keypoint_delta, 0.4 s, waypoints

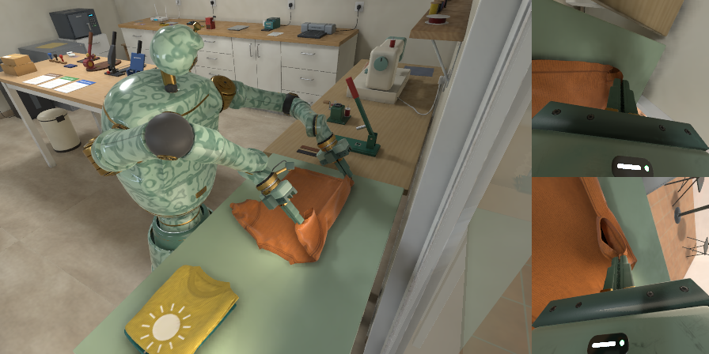R 68 617 627, 60 73 -33, 50 -66 -56, 2. L 267 641 873, 54 78 -32, 70 -63 -34, 3. Base. Camera 1492, -2 59 81, 100 4 0

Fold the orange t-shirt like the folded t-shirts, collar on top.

R472535521512488492504492496 L483522512510486494518482490 B500500500
